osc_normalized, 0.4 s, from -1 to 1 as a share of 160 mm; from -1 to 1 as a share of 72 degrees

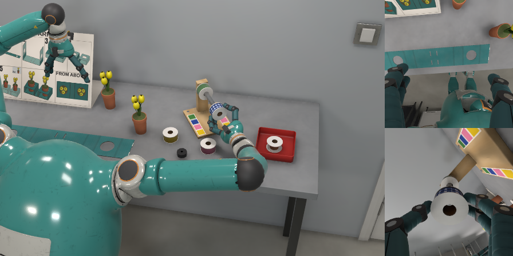R 556 -348 125, 77 64 0, -45 55 -71, 49, tips 0 -34 145, 12 32 147, -12 33 146. L 408 163 289, 0 0 -100, 0 -100 0, 126, tips 0 75 145, 12 -74 147, -12 -74 147. Base. Camera -768 -719 1272, 70 25 -66, 32 -95 -2

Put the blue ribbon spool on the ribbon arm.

[0.048, 0.034, -0.001, 0.000, 0.000, 0.000, 0.45, 0.000, 0.000, 0.000, 0.000, 0.000, 0.000, 0.000, 0.000, 0.000, 0.000, 0.000, 0.000, 0.000, 0.000, 0.000, -1.00, 0.000, 0.000, 0.000, 0.000, 0.000, 0.000, 0.000, 0.000, 0.000, 0.000, 0.000, 0.000]
